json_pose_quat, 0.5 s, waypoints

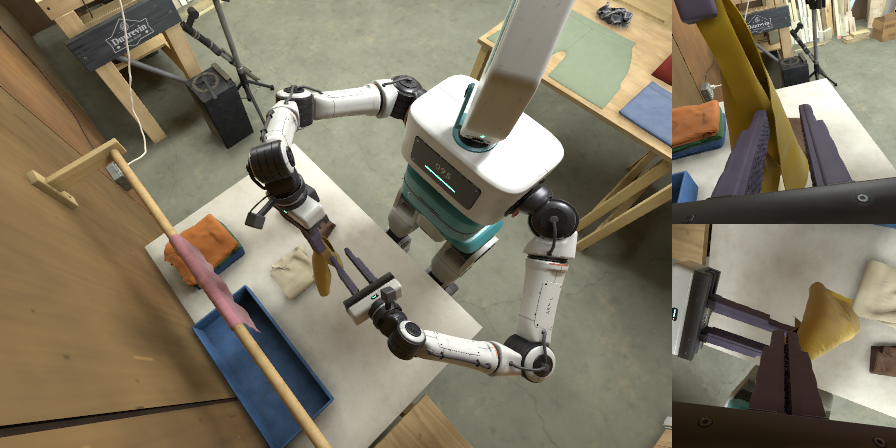R 490 -45 437, -4 31 -95, 11 -94 -31, 2. L 445 -20 330, -10 -94 -31, -99 11 0, 31. Base. Camera 611 214 1152, -24 -35 -91, -78 62 -4
{"right": {"position": [0.490, -0.045, 0.437], "rotation": [0.157, -0.986, -0.060, 0.010], "gripper": 0.002}, "left": {"position": [0.445, -0.020, 0.330], "rotation": [0.436, 0.540, -0.603, 0.393], "gripper": 0.031}, "base": [0.000, 0.000, 0.000]}

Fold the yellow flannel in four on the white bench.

{"right": {"gripper": 0.004}, "left": {"position": [0.444, -0.022, 0.297], "rotation": [0.435, 0.541, -0.603, 0.393]}}
